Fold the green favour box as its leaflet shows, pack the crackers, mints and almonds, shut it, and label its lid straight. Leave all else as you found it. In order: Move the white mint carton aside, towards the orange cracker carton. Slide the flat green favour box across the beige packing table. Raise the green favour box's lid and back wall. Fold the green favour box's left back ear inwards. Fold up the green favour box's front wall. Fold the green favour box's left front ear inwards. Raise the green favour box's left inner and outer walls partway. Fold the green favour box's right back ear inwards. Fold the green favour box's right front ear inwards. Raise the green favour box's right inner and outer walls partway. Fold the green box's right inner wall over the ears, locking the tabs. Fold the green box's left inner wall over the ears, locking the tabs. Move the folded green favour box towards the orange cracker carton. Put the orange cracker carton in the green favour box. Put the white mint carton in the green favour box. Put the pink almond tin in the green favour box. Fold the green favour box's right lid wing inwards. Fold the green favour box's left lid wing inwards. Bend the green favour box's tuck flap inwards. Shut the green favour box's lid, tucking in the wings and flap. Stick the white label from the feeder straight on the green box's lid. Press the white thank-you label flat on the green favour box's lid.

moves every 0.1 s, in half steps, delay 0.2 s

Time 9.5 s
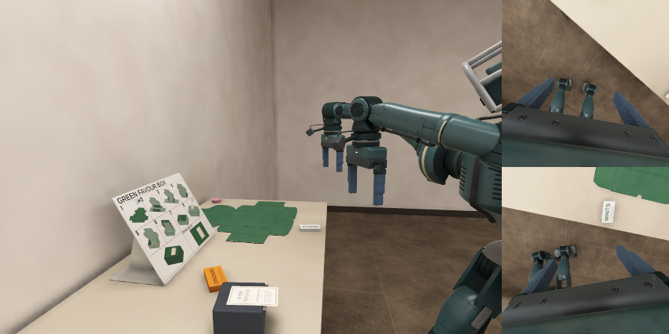C509 R576549538501600499483501599110e642502573 L570551437500600500484500599110e610515376

R500458500e500460500 L500458500e500460500
R500460500e500460500 L500458500e500460500
R500462500e499460502 L500460500e500460500
R500460500e500458500 L500460500e500458500
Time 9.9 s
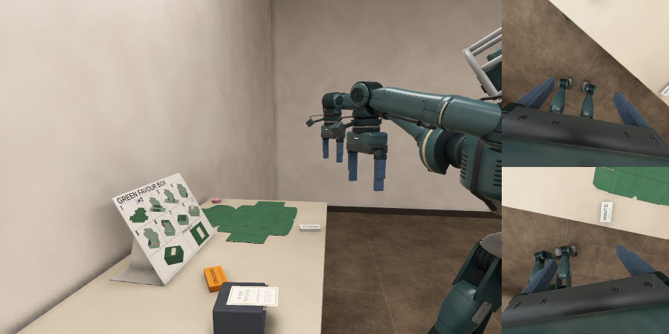C509 R576540538501600499483501599110e642493573 L570543437500600500484500599110e610507376

R500458500e500458500 L500458500e500458500
R500460500e500460500 L500460500e500458500
R500462500e500460500 L500462500e500460500
R500462500e500462500 L500462500e500462500
